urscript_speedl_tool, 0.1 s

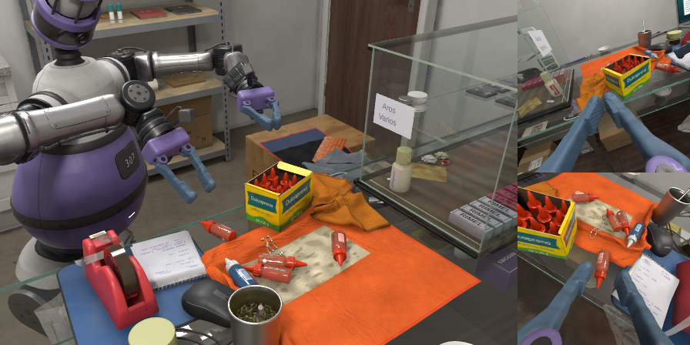R -119 479 806, 60 64 -48, -63 0 -78, 34. L 27 450 1050, 38 21 -90, -92 0 -39, 2. Camera 564, -1 48 88, 100 1 0

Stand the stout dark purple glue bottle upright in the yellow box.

speedl(in_tool([-0.025, 0.005, 0.020, 0.00, 0.00, 0.00]), a=5) # right
rq_move(168) # right
speedl(in_tool([0.000, 0.000, 0.000, 0.00, 0.00, 0.00]), a=5) # left
rq_move(240) # left
